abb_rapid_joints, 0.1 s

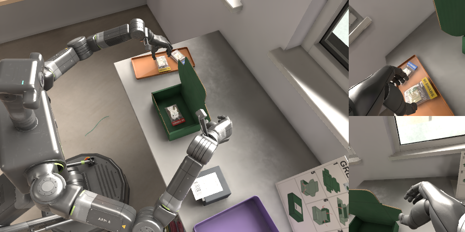R joints 87 43 -41 84 73 -69 57, 677 -198 1000, 13 70 -71, 98 -18 0, 38, tips 15 21 124, 21 73 125, 4 74 125, -13 74 121, -27 76 109. L joints 79 45 -47 78 55 -75 17, 679 327 831, 0 0 -100, -100 8 0, 61, tips 15 -9 124, 21 -85 125, 4 -85 125, -12 -85 122, -28 -87 109. Torso joints 147. Base. Camera 350 -543 1817, 21 45 -87, 91 -41 1
T_ROB_R: MoveAbsJ [86.9,42.6,-41.3,84.1,73.1,-69.5,57.1], vmax, fine, tool0;
T_ROB_R: g_MoveTo 37.5;
T_ROB_R: Set_thumb [14.8,20.9,124.3];
T_ROB_R: Set_index [21.0,73.2,125.2];
T_ROB_R: Set_middle [4.4,73.6,124.9];
T_ROB_R: Set_ring [-12.8,73.7,121.3];
T_ROB_R: Set_little [-27.5,75.9,109.1];
T_ROB_L: MoveAbsJ [79.1,44.5,-46.7,77.8,55.5,-75.1,17.4], vmax, fine, tool0;
T_ROB_L: g_MoveTo 60.9;
T_ROB_L: Set_thumb [14.9,-8.7,124.3];
T_ROB_L: Set_index [21.1,-84.5,125.5];
T_ROB_L: Set_middle [3.8,-84.8,124.9];
T_ROB_L: Set_ring [-12.3,-85.3,121.6];
T_ROB_L: Set_little [-27.9,-86.9,109.4];
Set_torso [147.1];
Set_base [0.0,0.0,0.0];

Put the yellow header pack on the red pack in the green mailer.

T_ROB_R: g_MoveTo 37.7;
T_ROB_R: Set_thumb [14.9,20.7,124.3];
T_ROB_R: Set_index [20.9,73.5,125.2];
T_ROB_R: Set_middle [4.3,74.2,124.9];
T_ROB_R: Set_ring [-12.8,73.6,121.3];
T_ROB_R: Set_little [-27.5,75.8,109.1];
T_ROB_L: MoveAbsJ [76.5,44.5,-46.5,76.1,56.8,-71.5,13.0], vmax, fine, tool0;
T_ROB_L: g_MoveTo 64.9;
T_ROB_L: Set_thumb [14.9,-6.7,124.3];
T_ROB_L: Set_index [21.1,-87.4,125.5];
T_ROB_L: Set_middle [3.8,-86.8,124.9];
T_ROB_L: Set_ring [-12.3,-87.2,121.6];
T_ROB_L: Set_little [-26.9,-88.8,109.4];
